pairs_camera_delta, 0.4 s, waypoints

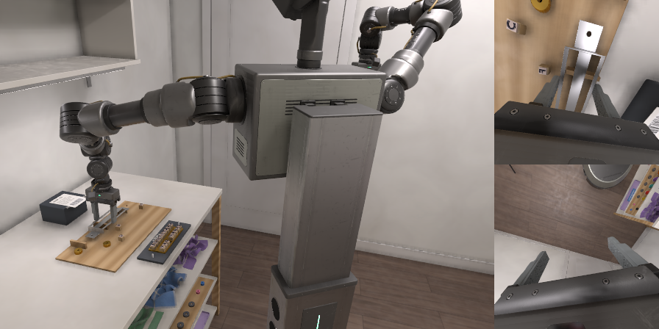R 471 -295 1381, -4 92 39, -95 8 -29, 110. L -533 201 1256, -6 94 35, -98 -13 18, 61. Base. Camera 742, 4 -92 -39

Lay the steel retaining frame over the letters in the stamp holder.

R: position x=+0 y=+0 z=+1 | L: position x=+11 y=-25 z=-16 rotation rx=+0.6 ry=+0.7 rz=-0.3 grip=-8 | base forward=+0 left=+0 turn_left=+0.0
